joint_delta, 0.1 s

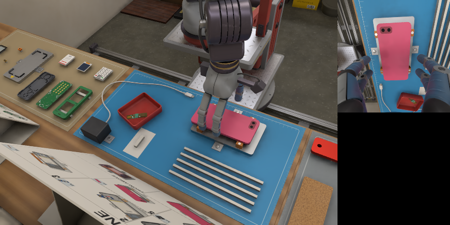R joints -33 19 118 -1 44 35, 701 245 862, 0 -2 -100, 100 -2 0, 104, tips 18 -60 147, 18 60 147, -18 61 147, -18 -60 147. Torso joints 294. Camera 1123 428 1404, -50 -42 -76, -52 84 -12

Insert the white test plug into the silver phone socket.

R508493514491501499486t500505500i500489500m500489500r500511500
